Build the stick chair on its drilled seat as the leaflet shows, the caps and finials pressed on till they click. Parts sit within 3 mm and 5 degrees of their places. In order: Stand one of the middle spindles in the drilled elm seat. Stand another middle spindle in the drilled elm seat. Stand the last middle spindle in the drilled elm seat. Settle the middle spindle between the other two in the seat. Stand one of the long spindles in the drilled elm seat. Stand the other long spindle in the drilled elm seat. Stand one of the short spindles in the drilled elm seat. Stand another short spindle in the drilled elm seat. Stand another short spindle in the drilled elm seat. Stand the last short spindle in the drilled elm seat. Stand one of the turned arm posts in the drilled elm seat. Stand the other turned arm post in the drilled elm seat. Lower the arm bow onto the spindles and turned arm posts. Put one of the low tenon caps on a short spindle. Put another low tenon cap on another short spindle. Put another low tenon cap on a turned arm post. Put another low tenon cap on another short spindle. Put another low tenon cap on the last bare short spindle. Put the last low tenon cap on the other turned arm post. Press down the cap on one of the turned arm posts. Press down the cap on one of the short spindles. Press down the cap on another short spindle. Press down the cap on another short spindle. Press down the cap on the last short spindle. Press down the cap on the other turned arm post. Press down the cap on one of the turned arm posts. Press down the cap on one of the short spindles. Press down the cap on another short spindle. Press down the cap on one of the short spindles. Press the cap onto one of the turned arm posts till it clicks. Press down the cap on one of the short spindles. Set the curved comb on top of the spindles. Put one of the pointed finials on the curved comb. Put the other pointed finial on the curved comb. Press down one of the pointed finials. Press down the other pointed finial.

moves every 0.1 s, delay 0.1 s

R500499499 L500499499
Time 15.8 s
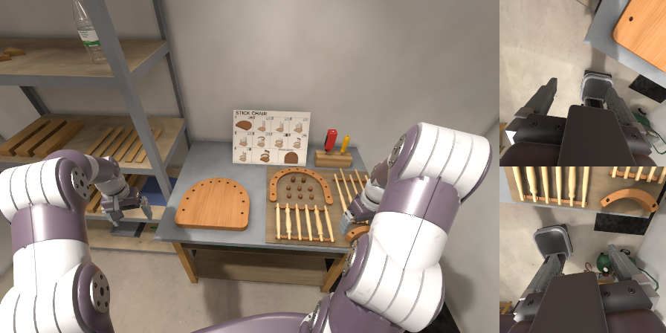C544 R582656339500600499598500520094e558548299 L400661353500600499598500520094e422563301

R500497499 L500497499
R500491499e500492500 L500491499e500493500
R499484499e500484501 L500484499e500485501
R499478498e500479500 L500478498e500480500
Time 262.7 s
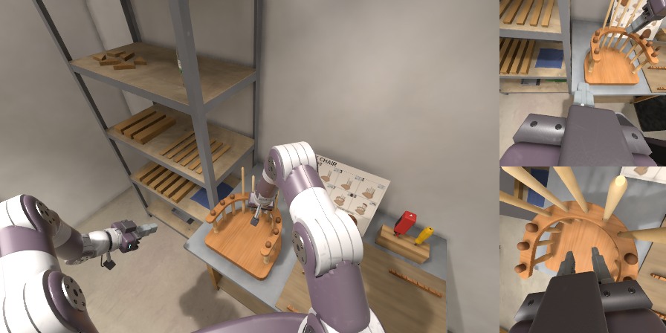C544 R504692386490593535598515488034e519579331 L414675354554557562574503433000e402579296

R450498512499506499500
R453499512502509496500
R457499514504511492500
R462501513505511490500
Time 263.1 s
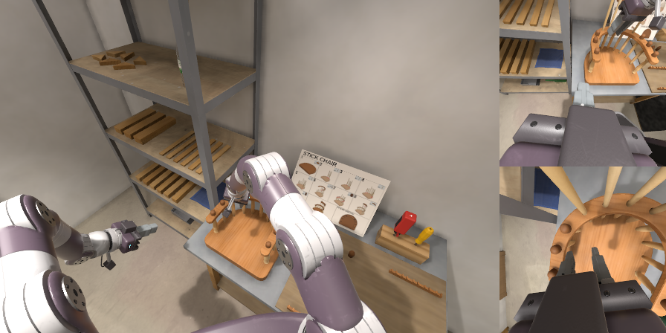C544 R483692393496594534597512478034e505587330 L415675354554557562574503433000e402579295

R471508510505509491500
R480516506504507493500
R491518502
R499515500
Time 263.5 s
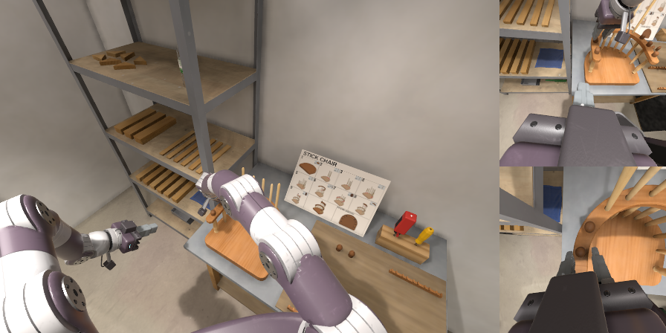C544 R470695398513592538594501465034e493604329 L415675354554557562574503433000e403579295

R501508499
hold
hold
hold
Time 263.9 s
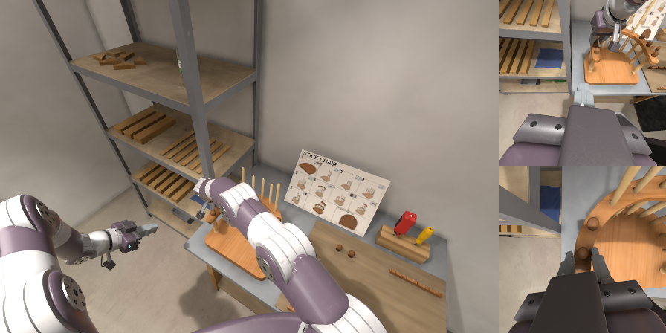C544 R468700398515591539593500464034e492609328 L415675354554557562574503433000e402579295

hold
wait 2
R502498499
hold
hold
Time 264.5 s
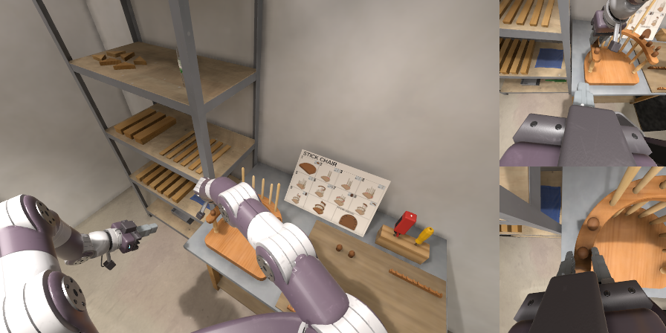C544 R469700399515591539593500464034e492608328 L415675354554557562574503433000e402579295

R501499499500500500466
hold
hold
hold
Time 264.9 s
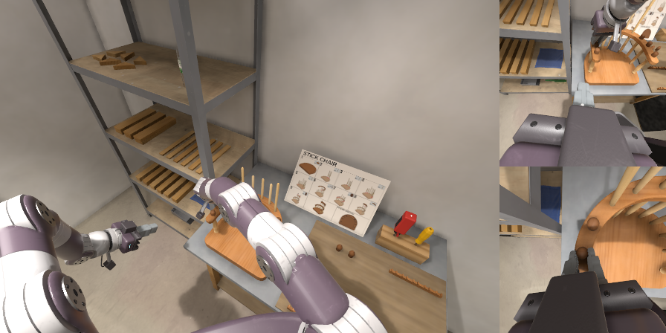C544 R468700399515591539593500464021e492608328 L415675354554557562574503433000e402579295

hold
R502499498502500499500
R502500499504500499500
R502500499505500498500
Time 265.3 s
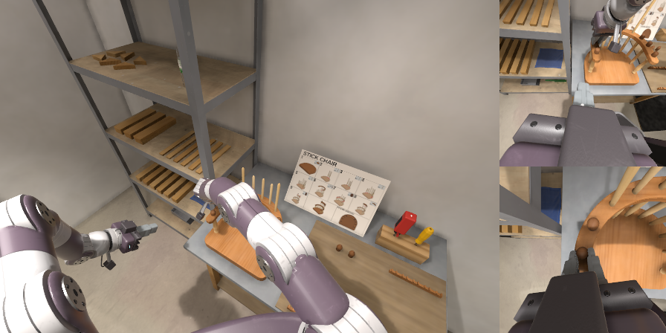C544 R469700398515590540593500464021e492608328 L415675354554557562574503433000e402579295

R502501499506500497500
R501501499507500497500
R502502500508500497500
R502503500508500497500
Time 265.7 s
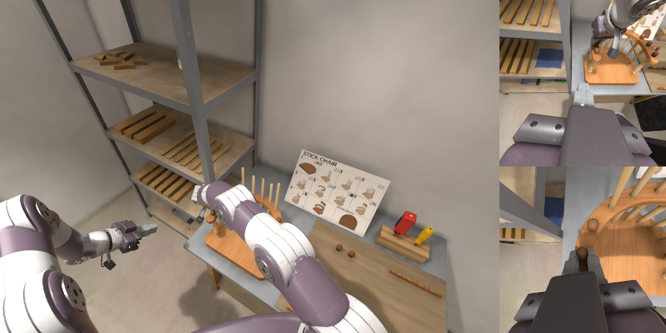C544 R469700399519585550593500464021e490608327 L415675354554557562574503433000e402579296

R502504499507500498500
R502505499506500498500
R502506499505500499500
R502506499503500499500
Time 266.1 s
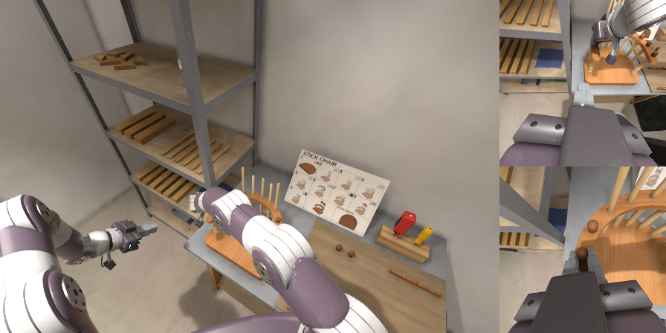C544 R468700400523578559593500464021e488610325 L415675355554557562574503433000e402579296

R502506499501500500500
hold
hold
R503505499496500501500
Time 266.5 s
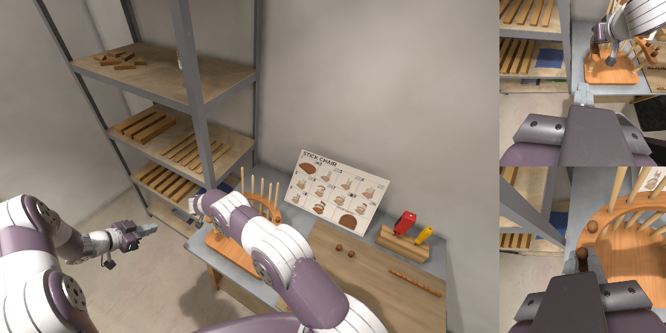C544 R468700400523576561593500464021e488611324 L415675355554557562574503433000e402579297

R503504499493500502500
R503503499491500504500
R503500498489500504500
R502498498489500504500
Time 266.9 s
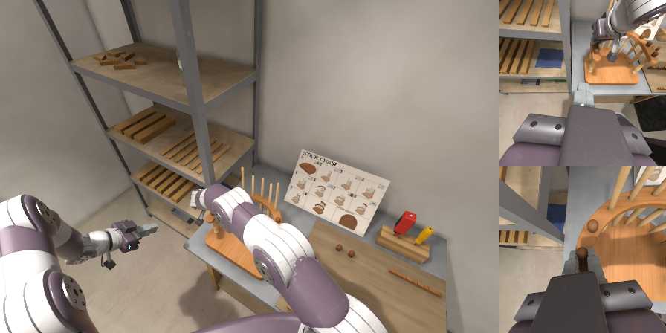C544 R469700399520583552593500464021e489609325 L415675355554557562574503433000e402579296

R501495499490500504500
R501491498492500503500
R501487498495500502500
R501487498
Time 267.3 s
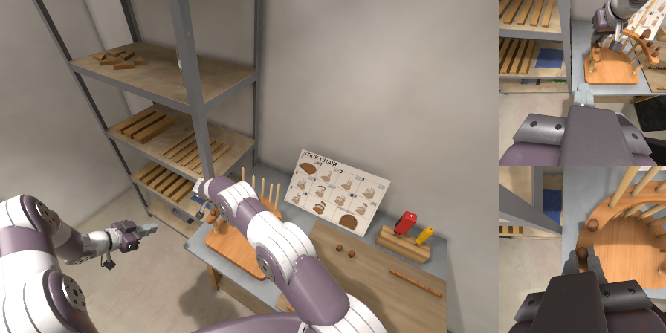C544 R468698398516590540593500464021e492606328 L415675354554557562574503433000e402579295

R502489499
R502494499
hold
hold
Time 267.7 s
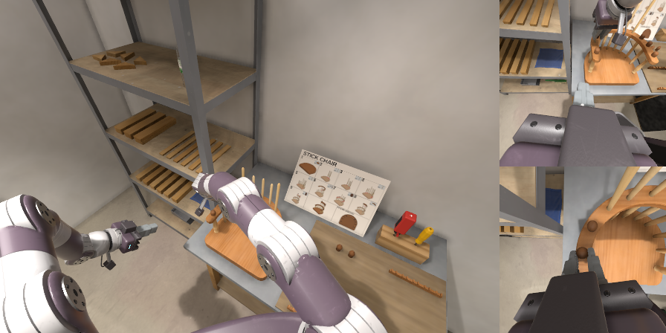C544 R469694398515591539593500464021e492603328 L415675354554557562574503433000e402579296

R502502500
R502506500
R502508500
R502509500
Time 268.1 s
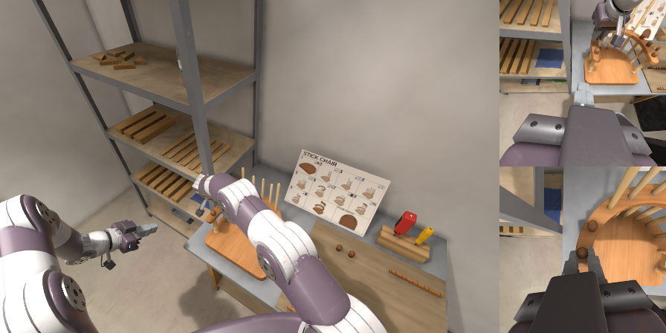C544 R469696399516591539593500464021e492605328 L415675354554557562574503433000e402579295

R501509499
R501508499
hold
hold
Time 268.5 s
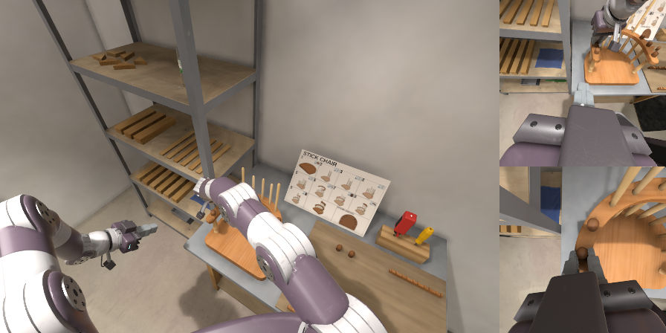C544 R469700399516590540593500464021e492609328 L415675354554557562574503433000e402579295

R502501498
hold
R501501499500500500513
hold
hold
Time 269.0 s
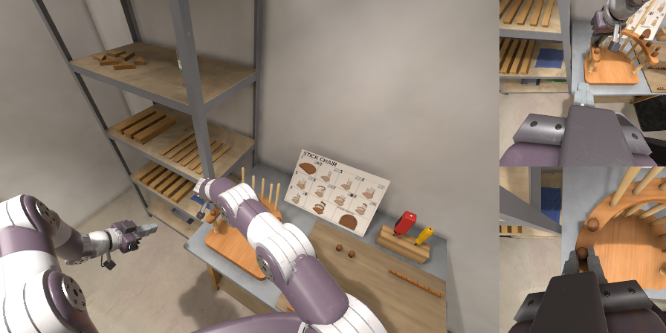C544 R469700399516590540593500464021e492609329 L415675354554557562574503433000e402579296

hold
hold
hold
R502500499
hold
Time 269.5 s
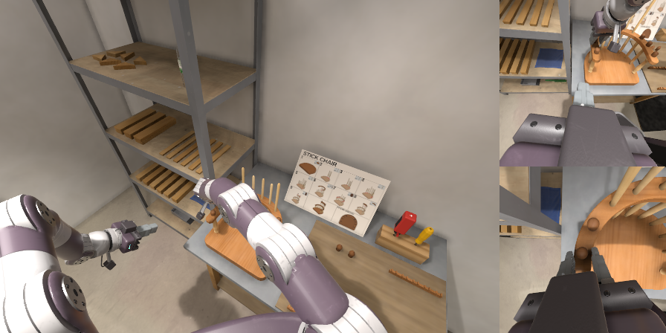C544 R469700399516590540593500464034e492609328 L415675354554557562574503433000e402579296

R502498499
R501493498
R500487497
R497482492
R492480485
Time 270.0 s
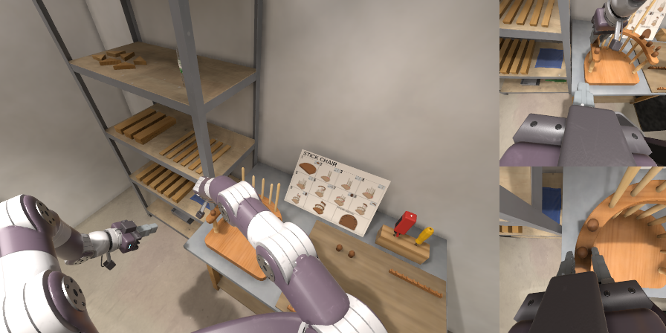C544 R469698398516590540593500464034e492606328 L415675354554557562574503433000e402579295

R486486475
R483495469
R486508473
R491517482
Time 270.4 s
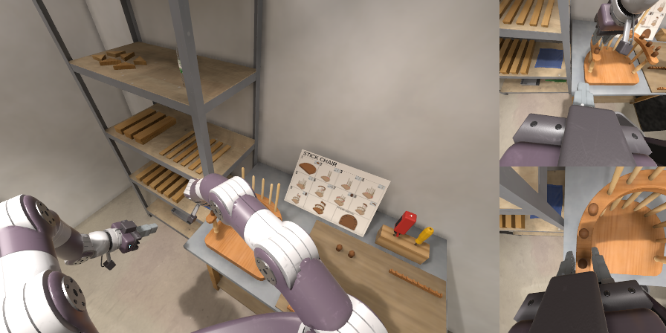C544 R462692389515590540593500464034e488598323 L415675354554557562574503433000e402579296

R497518491499500501500
R501513497
R501506499
hold
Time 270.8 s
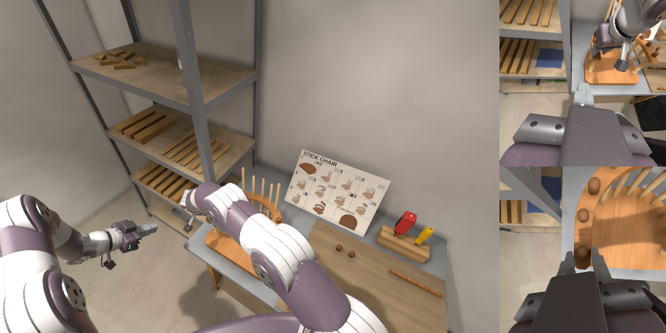C544 R460699384515591539593500464034e486602322 L415675354554557562574503433000e402579296

hold
hold
R502499501
R503499503
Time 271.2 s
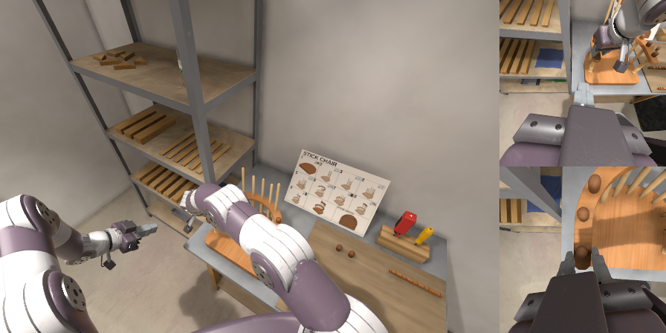C544 R460700384515591539593500464034e486602322 L415675354554557562574503433000e402579296

R503499503
R503499502
hold
hold
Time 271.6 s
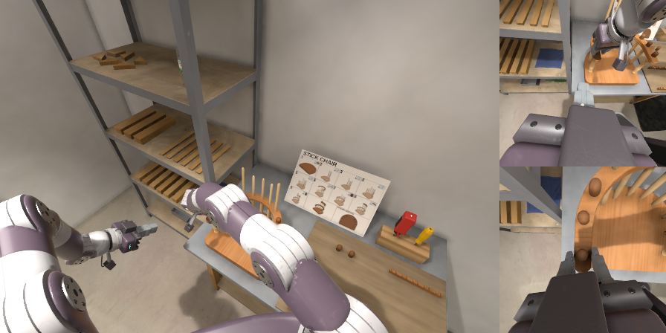C544 R460700386515591539593500464034e486603322 L415675354554557562574503433000e402579295

R501499499
hold
R501499499500500500466
hold
hold
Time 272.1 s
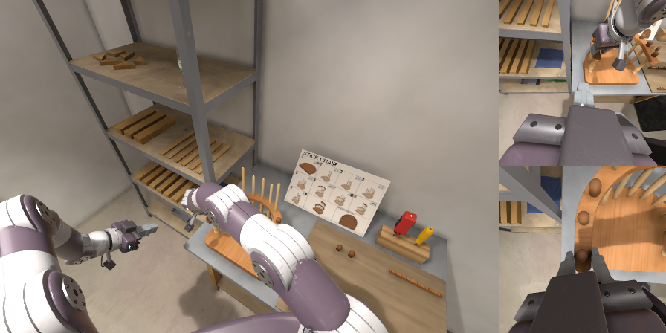C544 R460700386515591539593500464022e486603322 L415675354554557562574503433000e402579296

hold
R502499499501500500500
R502500500504500499500
R501500500507500497500
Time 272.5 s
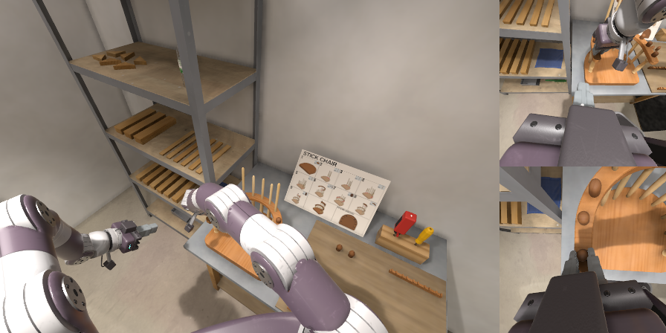C544 R460700386515590541593500464021e486603322 L415675354554557562574503433000e402579296

R501500499509501496500e492504495 Le500501500
R502501499511500496500
R502501500513500496500
R502502500513500495500
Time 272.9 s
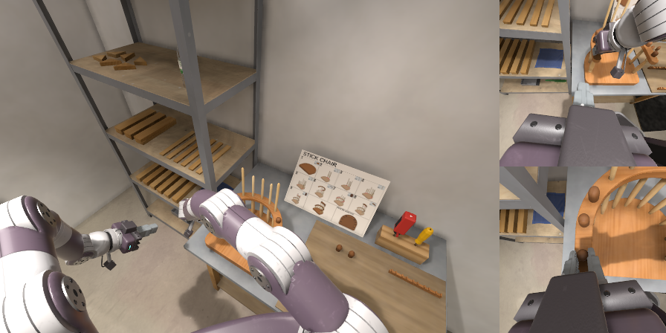C544 R460701386520584551593500464021e484604320 L415675354554557562574503433000e402579296

R502503500511500496500
R502504500509500497500
R502504500
R502504500502499500500
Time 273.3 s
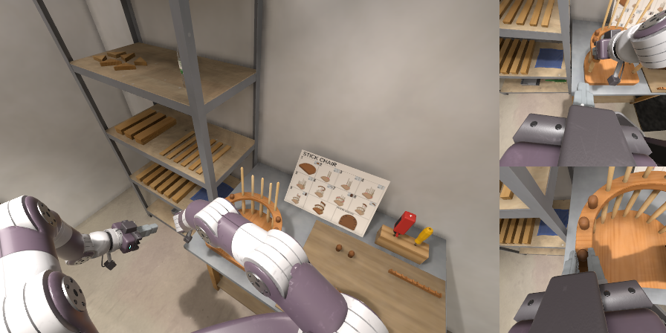C544 R460700387525573564593500464021e481608317 L415675355554557562574503433000e402580296

hold
hold
R502502500500500500510
R502499499498500501506
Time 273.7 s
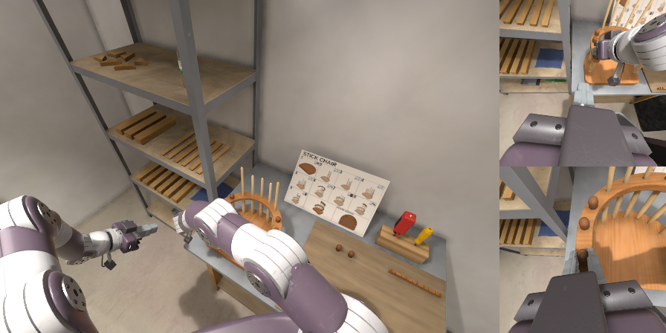C544 R460700387525572565593500464021e480608317 L415676355554557562574503433000e402580296

R503500498493500503500
R502500497488500505500
R501500496485500506500
R500500496485500506500
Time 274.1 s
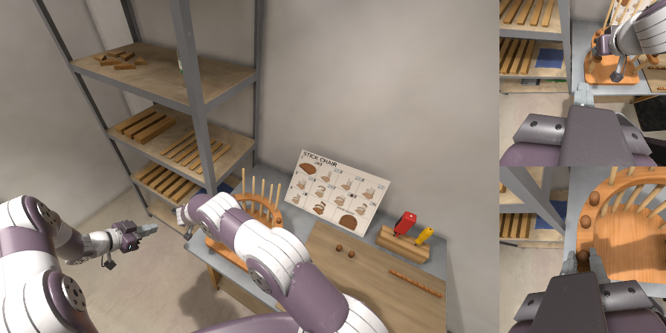C544 R460700385521581554593500464026e482605318 L415675354554557562574503433000e402579296

R500500496487500505500
R500500497491500504500
R500499498495500502500
hold
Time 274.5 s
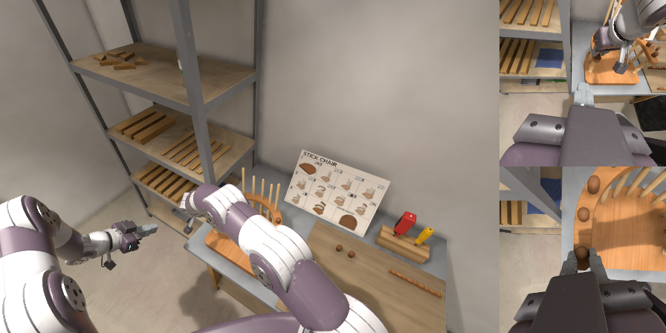C544 R460701384516590540593500464026e485603322 L415675354554557562574503433000e402579295

hold
hold
hold
R502499500500500500473
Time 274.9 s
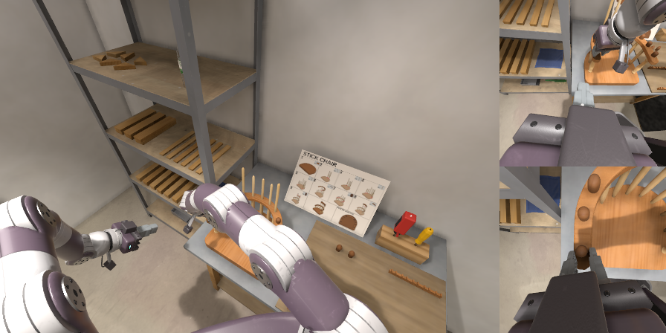C544 R460701384516591539593500464026e485603322 L415675354554557562574503433000e402579295

hold
hold
hold
R501500499502500500500
R501500499505500499500
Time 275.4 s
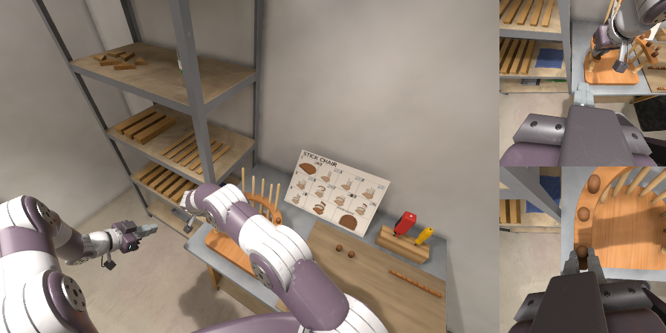C544 R460701384516591539593500464020e485603322 L415675354554557562574503433000e402579295

R501501499507500498500
R501501499509499497500
R502501500510500496500
R502502501511500496500
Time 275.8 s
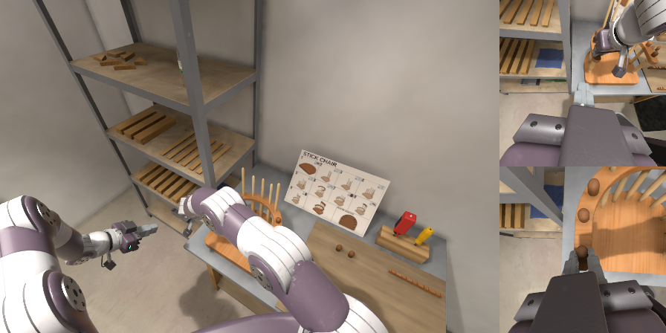C544 R460701384518586547593500464021e484603320 L415675354554557562574503433000e402579296

R502503501511500496500
R503504500510500497500
R503505500507500498500
hold
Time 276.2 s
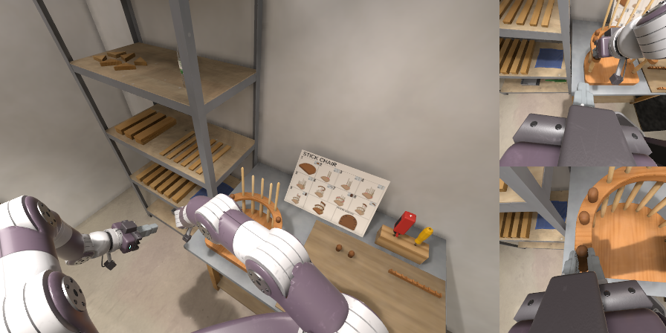C544 R460700385523577559593500464021e481606318 L415675355554557562574503433000e402580296

R503505501
hold
hold
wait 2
Re502509498 Le500500500
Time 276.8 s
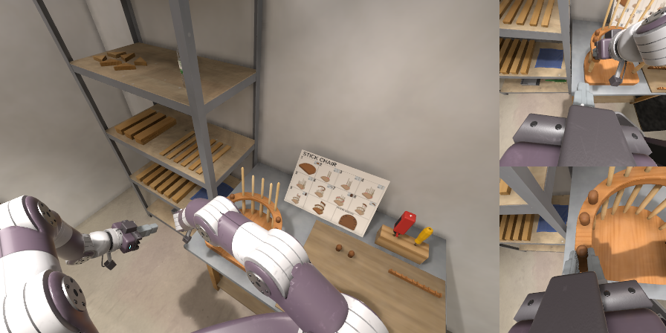C544 R459700385524576561593500464020e481607317 L415675355554557562574503433000e402580296

Re505513495 Le500500501
Re507515494 Le499500501
Re507516493 Le499500502
Re508517493 Le499500502
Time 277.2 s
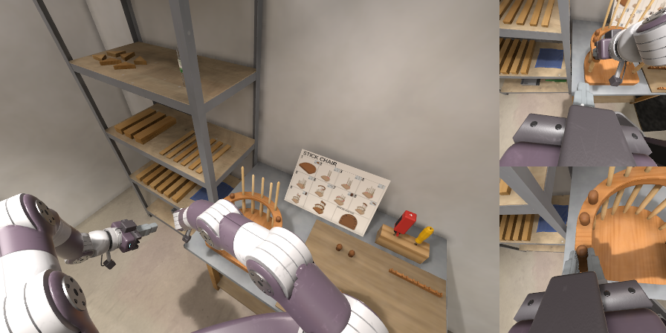C544 R459699385524576561593500464020e483608315 L415674355554557562574503433000e402578297

Re508519492 Le499500502
Re509520492 Le499500502
hold
R503504500501499500510 L501499500500500500540
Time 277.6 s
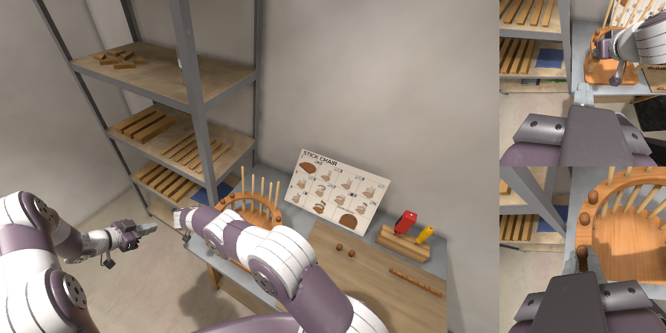C544 R459699385524576561593500464020e486614312 L415674355554557562574503433000e402578297

R503500500 L502500500500500500540
R503498500500498500500 L505503502501500500540
R502496500498493501500 L511510505502501499516
R502495499497488501500 L519518510502502497500
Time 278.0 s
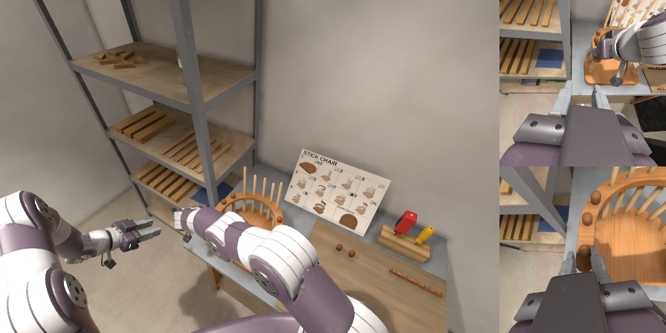C544 R460698385523576561594500465030e487614311 L415675355554557562574503433040e402578297

R502497500496485501500 L526526515503502496500
R502499500495484501500 L530531518504502495500
R502499501495483501500 L531534520505502495500
R501499501495483500500 L531534520505502495500
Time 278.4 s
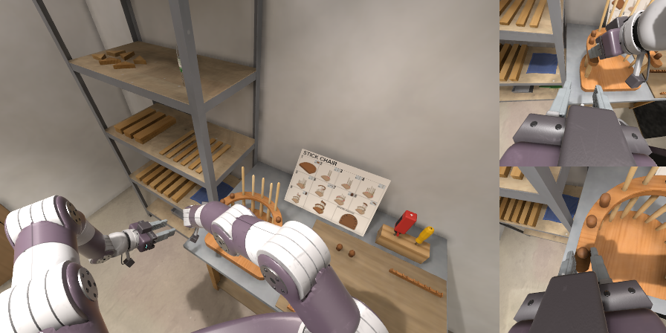C544 R460698385508580560599500486030e492607312 L425686361560551562572501430044e404592305

R502500501494483500500 L531533519505502495500
R502500501494483500500 L531533518504502496500
R502500501495483499500 L531534519504502496500
R501499501495483499500 L531532520505501495500e523552504
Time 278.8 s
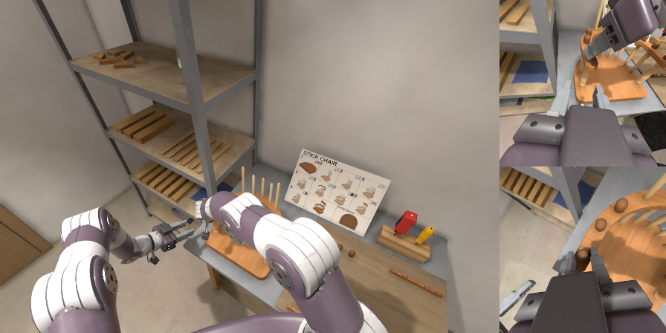C544 R460698386493584553599500513030e496601315 L439702370566542562569500427044e411612313

R500500501495483499500 L530529519504501496500e524548501
R500500501495483498500e501489519 L528523519503501497500
R501500500495483498500 L526516519
R500499499496485498500 L524509518
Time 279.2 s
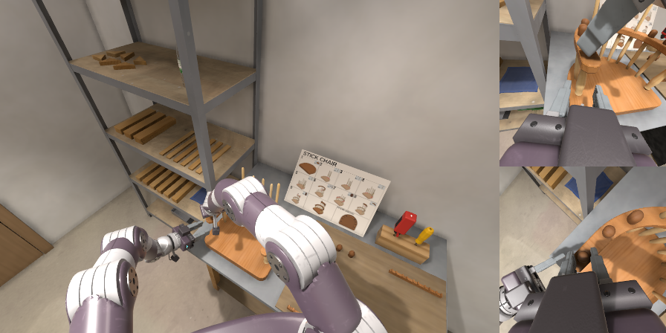C544 R460699387482588543592500538030e496596323 L452715379571534562566500425044e421633314

R501500499498490499500 L520504516
R500501499499495500500 L515501513
R500499499500498500500 L509499508
L505498504
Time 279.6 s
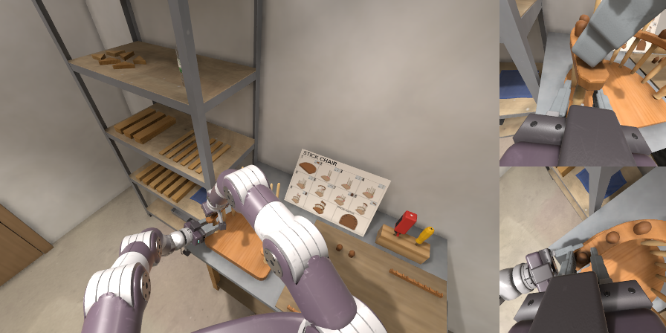C544 R459699387478590536585500553030e496593328 L460718386570534562566500425044e428639315

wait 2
L501499499
hold
L502499499
L503499499
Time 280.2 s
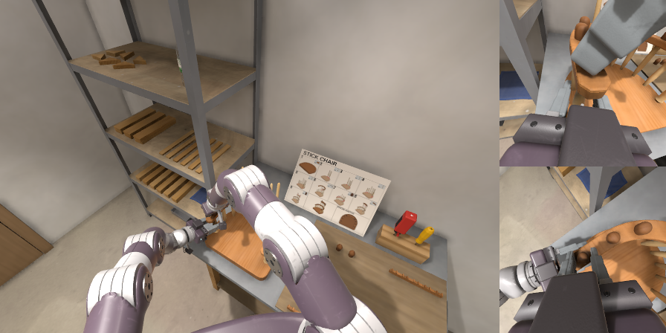C544 R459699387477590536585500553030e496593328 L462718388570534563567500425044e429640315

hold
hold
L500498500500500500492
R500500498 L499498501
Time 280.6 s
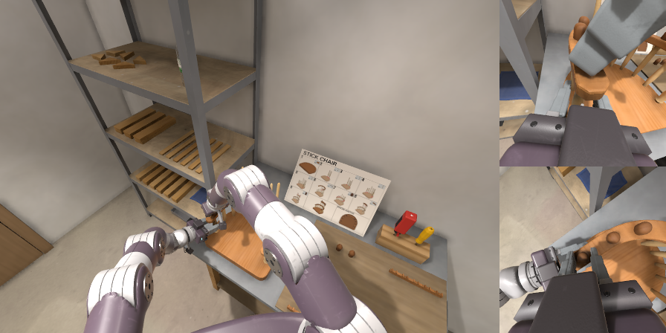C544 R459699387477590536585500553030e496593328 L462718388570534563567500425044e429640315

L499499500
hold
hold
hold
hold
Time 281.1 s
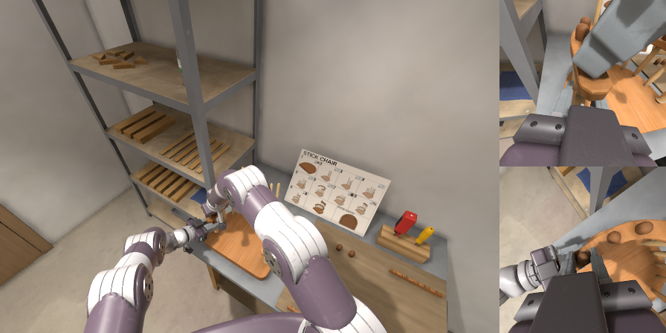C544 R459699387477590536585500553030e496593328 L462718388570534563567500425036e429640315

hold
hold
R500499499
hold
hold
R500498499500500500470 L500499499500500500464
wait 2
R501499499
